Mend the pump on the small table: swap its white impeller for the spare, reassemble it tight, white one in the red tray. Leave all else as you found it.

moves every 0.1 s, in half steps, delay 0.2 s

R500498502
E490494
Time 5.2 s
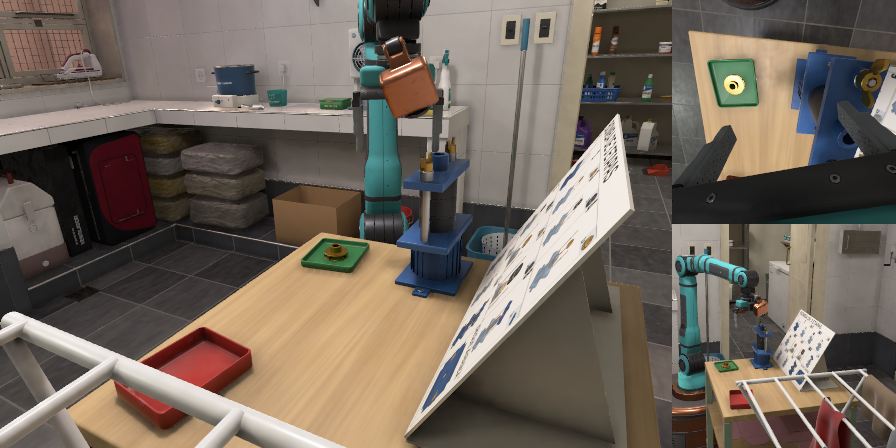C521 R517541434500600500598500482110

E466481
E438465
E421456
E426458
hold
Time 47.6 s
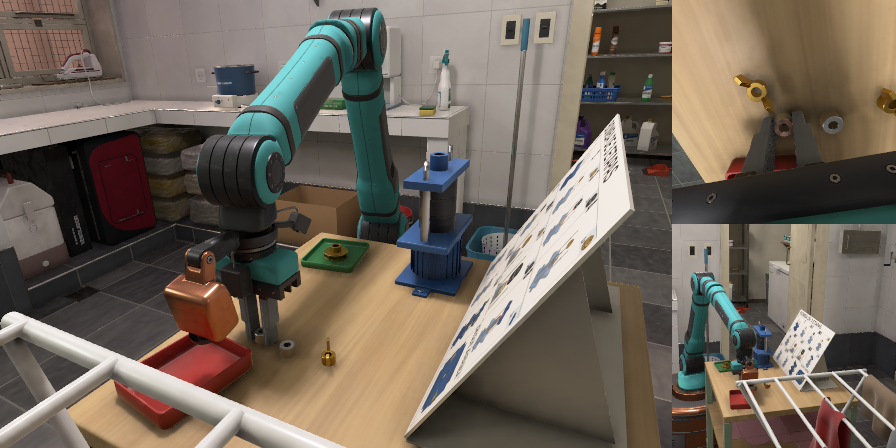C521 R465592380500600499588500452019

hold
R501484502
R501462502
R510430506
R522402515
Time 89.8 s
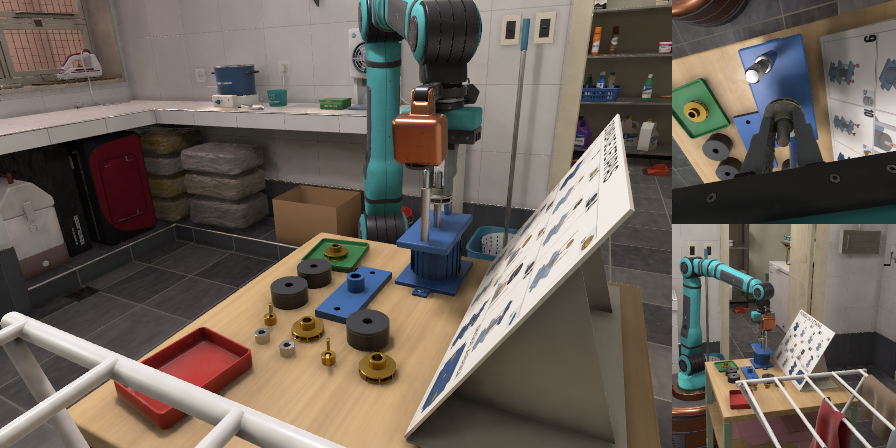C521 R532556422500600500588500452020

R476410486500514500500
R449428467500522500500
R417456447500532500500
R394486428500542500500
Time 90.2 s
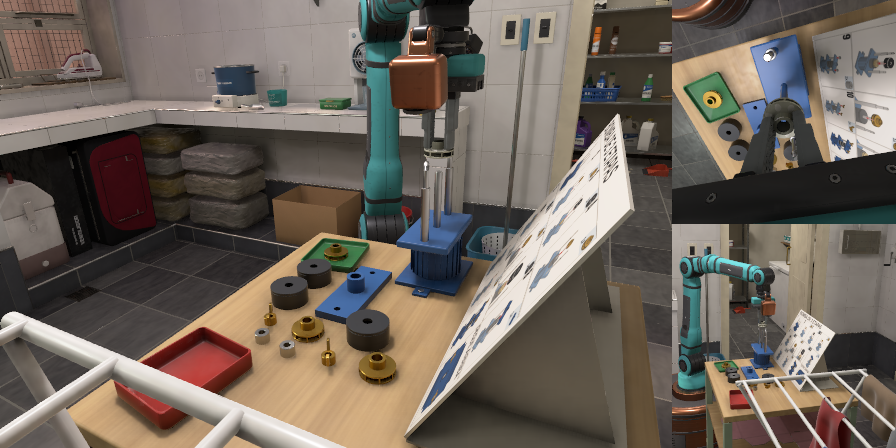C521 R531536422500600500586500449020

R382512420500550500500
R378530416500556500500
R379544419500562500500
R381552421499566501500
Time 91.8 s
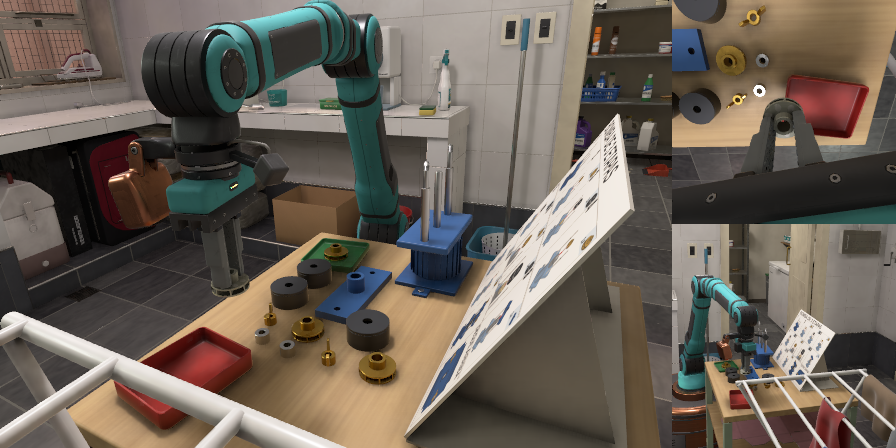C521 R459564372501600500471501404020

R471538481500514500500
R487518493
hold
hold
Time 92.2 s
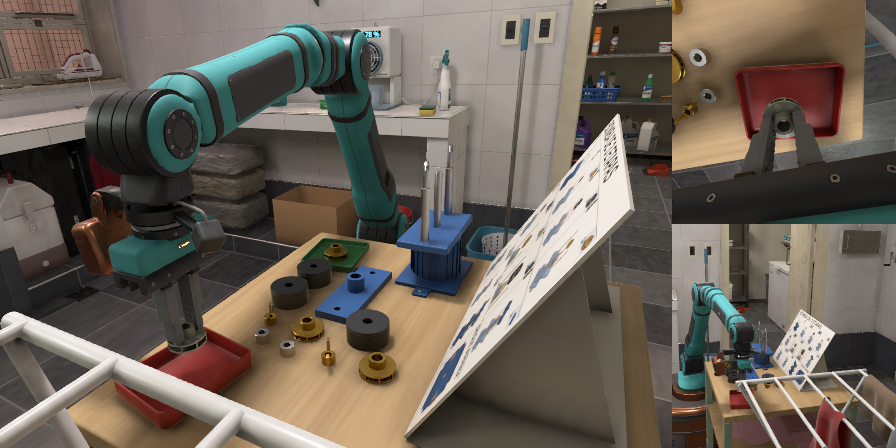C521 R446577363500600500453500412020

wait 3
R504496503
R505496502
hold
hold
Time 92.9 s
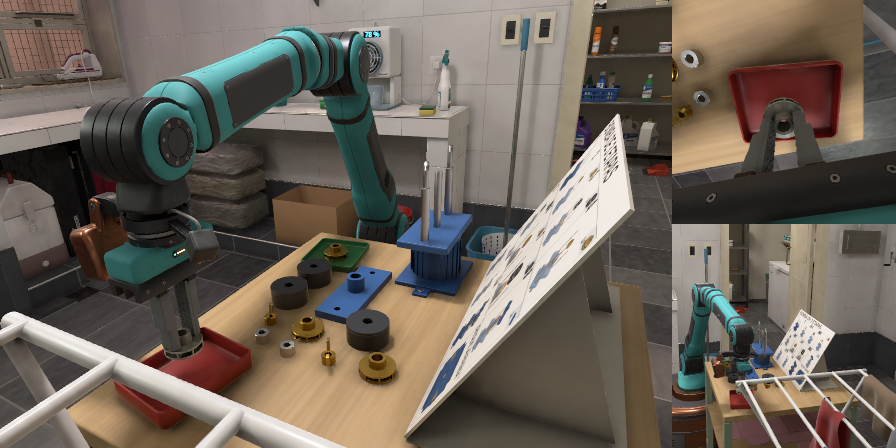C521 R445578362500600500452500412020

hold
hold
R501518502
R501540502
R503556501
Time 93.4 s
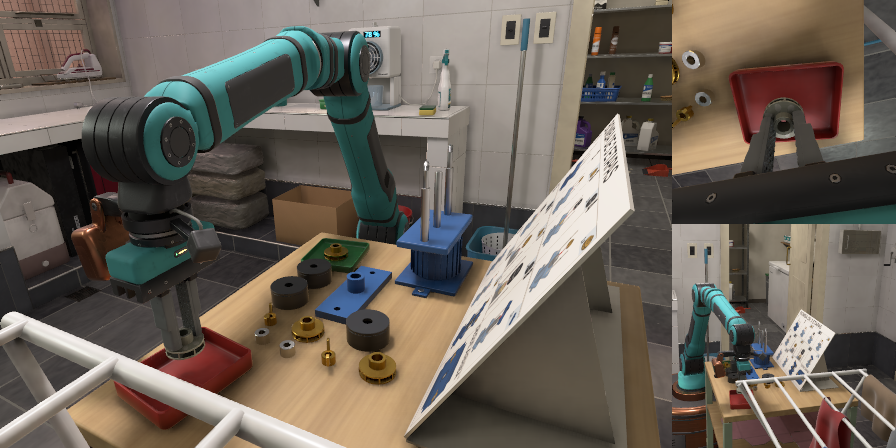C521 R445578362500600500452500412020

R502552499498500501500
R503532501
hold
hold
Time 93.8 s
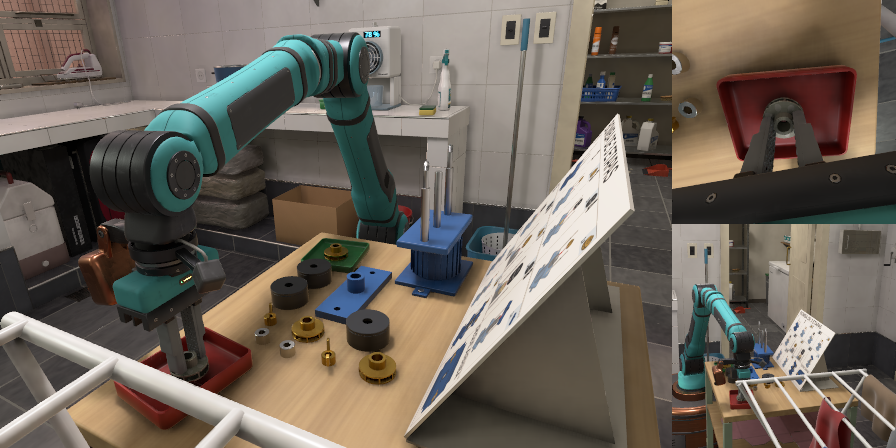C521 R445586362500600500452500412020

hold
R501498502500500500517
hold
hold
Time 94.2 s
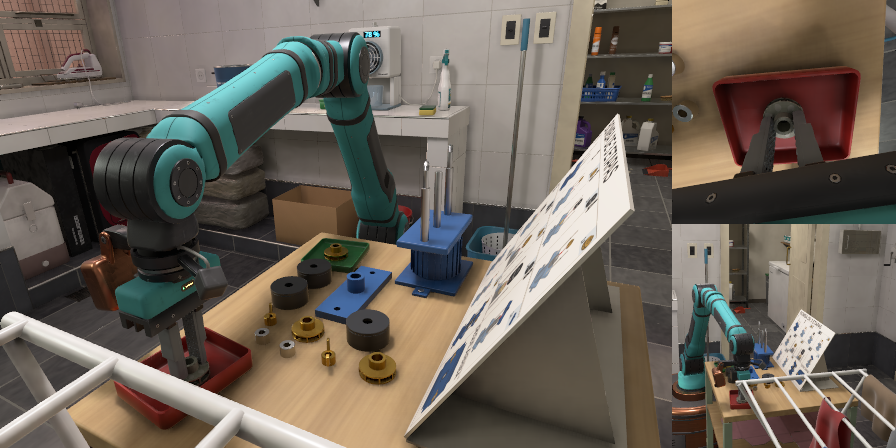C521 R445588362500600500452500412022

hold
R503492501
R503472501
R506448506
R519428531
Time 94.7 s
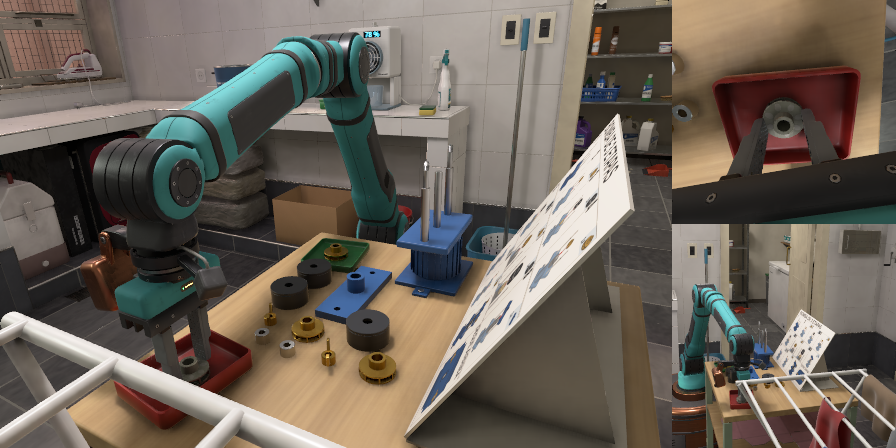C521 R445588362500600500452500412037

R535426559
R555440595
R569458617
R578478633
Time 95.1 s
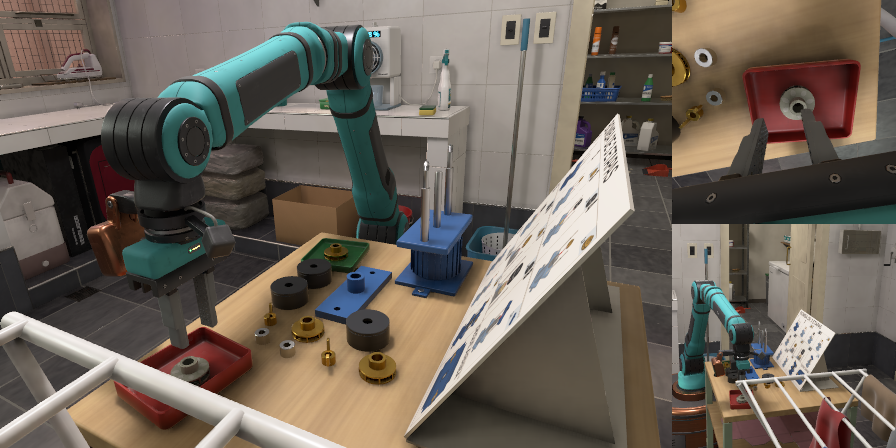C521 R449577368500600500452500412037

R580490636
R581500638
R580504636
R583508637
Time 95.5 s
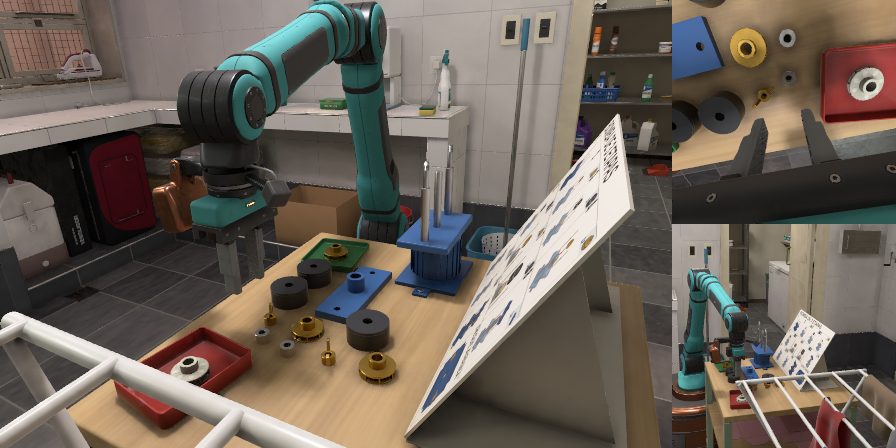C521 R461574390500600499452499413037

R580512636
R580516636
R579518635
R577518631
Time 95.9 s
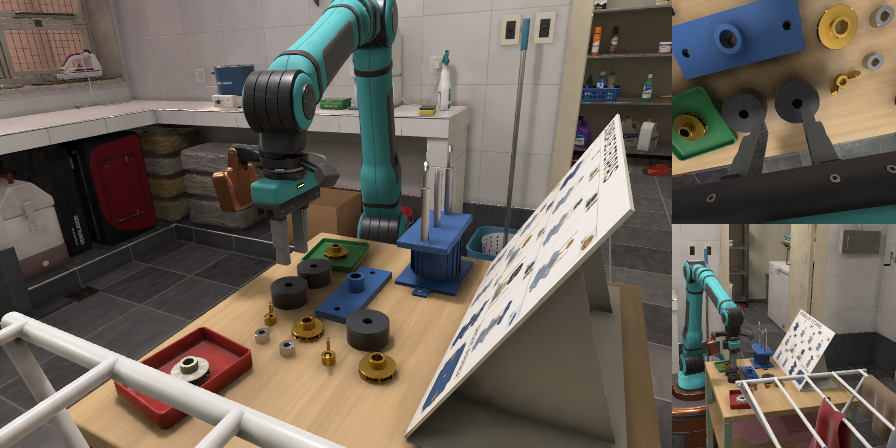C521 R474576410500600499452499413037

R570518623
R558516601
R543512574
R525506541
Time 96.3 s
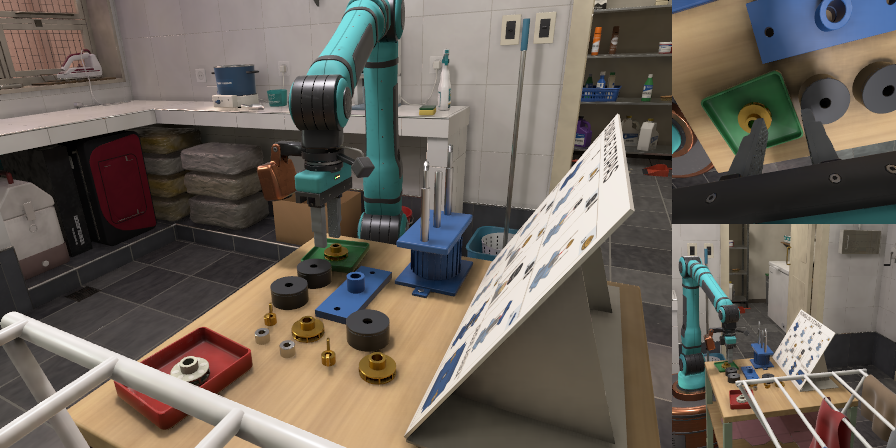C521 R487579432500600499452499412037

R511502519
hold
hold
hold
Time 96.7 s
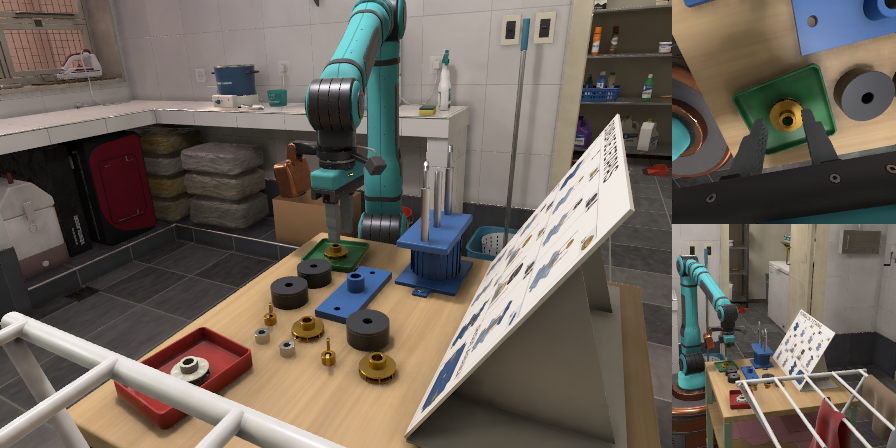C521 R492581442500600499452499412037

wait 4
R498498501
hold
hold
R501498502
hold
R497506504
R488522507
R483534507
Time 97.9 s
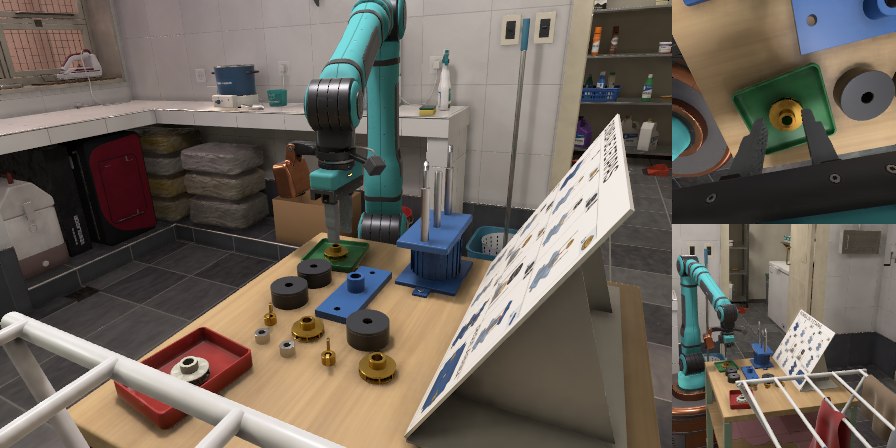C521 R492581442500600500452500412037

R488538507
R495530503
hold
R501506502500500500463
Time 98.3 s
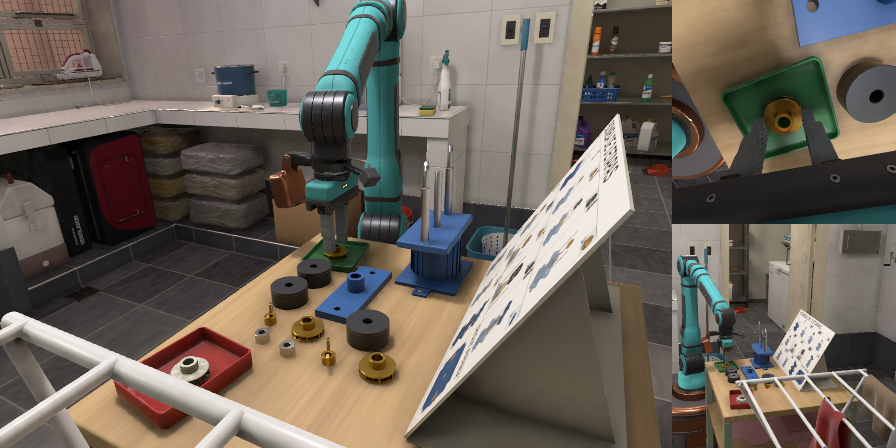C521 R490586443500600500452500412037

hold
hold
hold
R501486502500498500500
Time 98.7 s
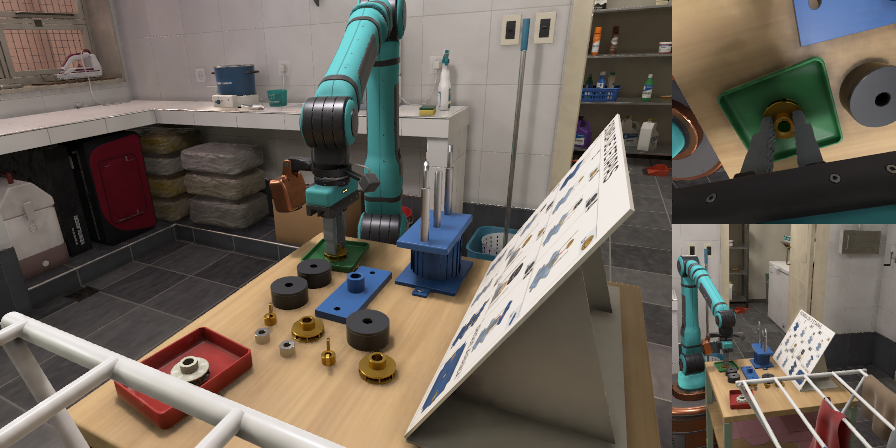C521 R490588443500600500452500412020

R501466502500494500500
R503434501500482500500
R506404499500466500500
R513380495500446500500
R524366490500426500500
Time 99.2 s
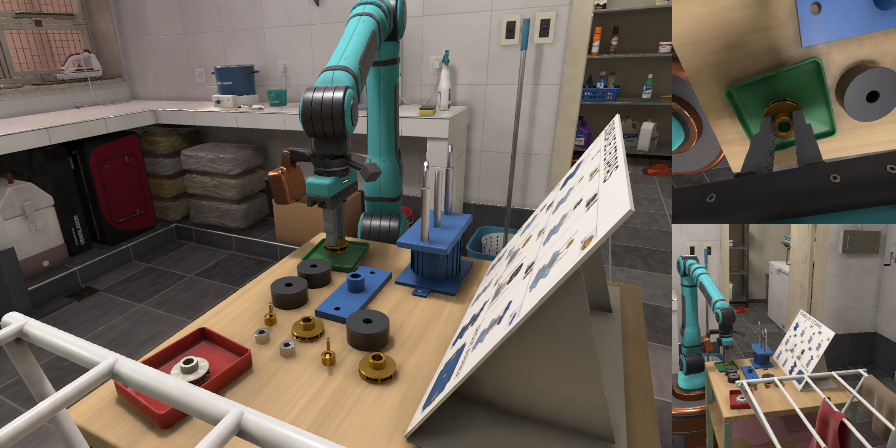C521 R490584443500600500455500411020

R537366483500414500500
R552374476500408500500
R566390471500406500500
R580406465500404500500
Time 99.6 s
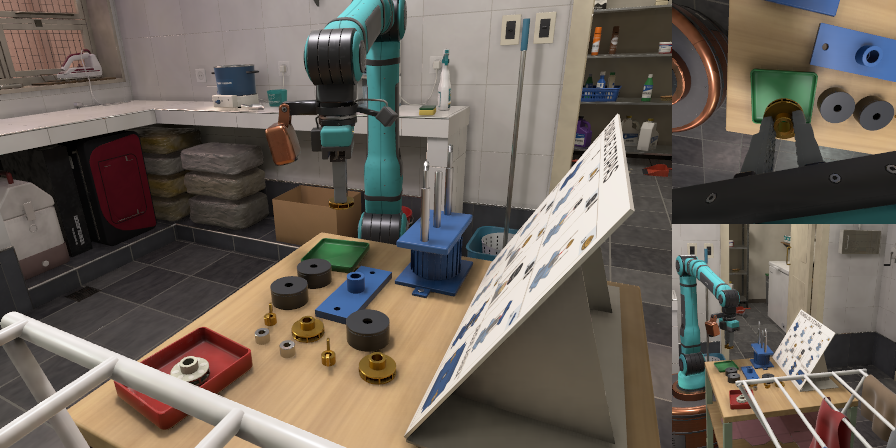C521 R493563441500600500492500400020

R595422456500404500500
R609440450500406500500
R618460445499412497500
R616478446500424497500
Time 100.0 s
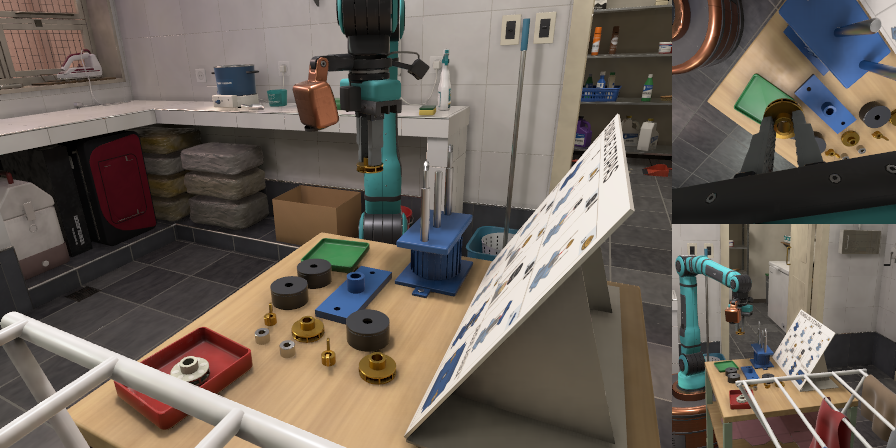C521 R508544434499600500553501415020

R601492453500442497500
R579502463499460498500
R553504478499476498500
hold
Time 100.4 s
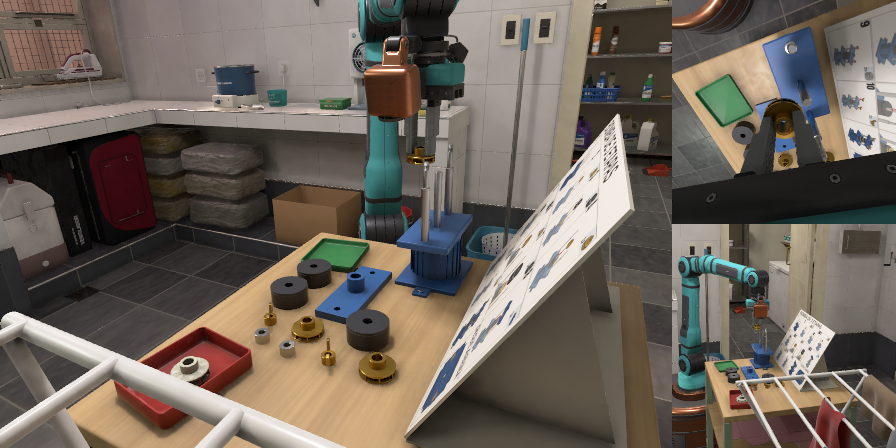C521 R525540426499600500582501443020

R510500497
hold
hold
hold
hold
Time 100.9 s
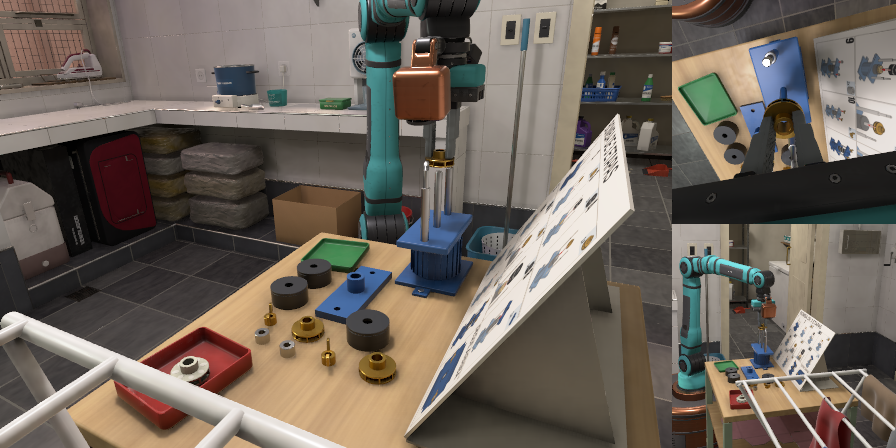C521 R532541422500600500588500452020

R497498504
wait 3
R499506503
R499516503
R499526503
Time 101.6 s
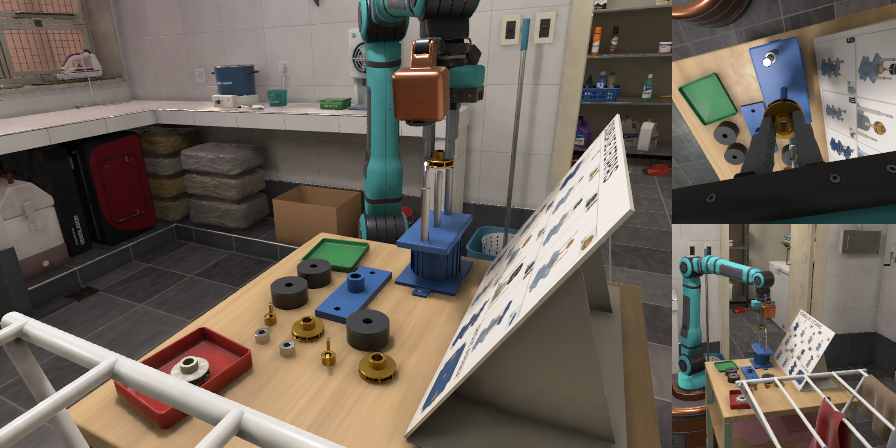C521 R532542423500600500588500452020

R501532502
R499548503
R499566503
R498582501
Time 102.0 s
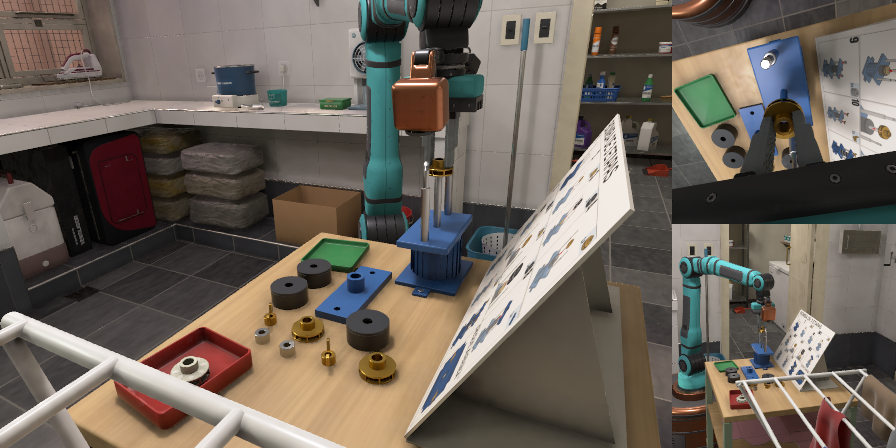C521 R532545423500600500588500452020

R499588503
R499580503
R499564503
R501538502
